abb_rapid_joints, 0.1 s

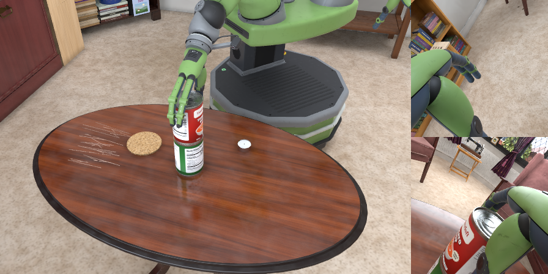R joints -14 45 -80 117 150 33 -124, 505 -708 645, 22 -27 -94, 59 -73 35, 118, tips 15 -28 141, 23 112 143, 6 110 144. L joints -46 29 -8 120 -74 34 97, 520 -35 700, 0 0 -100, -100 0 0, 118, tips 15 27 141, 23 -110 144, 6 -110 144. Torso joints 166. Camera 1178 -1036 1197, -67 37 -64, 49 87 0
T_ROB_R: MoveAbsJ [-14.1,45.4,-80.3,117.1,149.9,32.6,-124.2], vmax, fine, tool0;
T_ROB_R: g_MoveTo 118.1;
T_ROB_R: Set_thumb [15.2,-27.9,140.6];
T_ROB_R: Set_index [23.0,111.8,143.3];
T_ROB_R: Set_middle [6.2,110.1,143.7];
T_ROB_L: MoveAbsJ [-45.6,28.8,-7.9,120.1,-74.0,34.2,97.3], vmax, fine, tool0;
T_ROB_L: g_MoveTo 118.1;
T_ROB_L: Set_thumb [15.1,27.5,140.9];
T_ROB_L: Set_index [23.1,-110.2,143.8];
T_ROB_L: Set_middle [6.1,-110.3,143.7];
Set_torso [166.0];

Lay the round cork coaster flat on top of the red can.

T_ROB_R: MoveAbsJ [-14.8,44.6,-80.8,117.1,149.1,31.9,-124.1], vmax, fine, tool0;
T_ROB_R: Set_thumb [14.9,-28.2,140.3];
T_ROB_R: Set_index [22.8,110.6,143.6];
T_ROB_R: Set_middle [6.1,110.9,144.3];
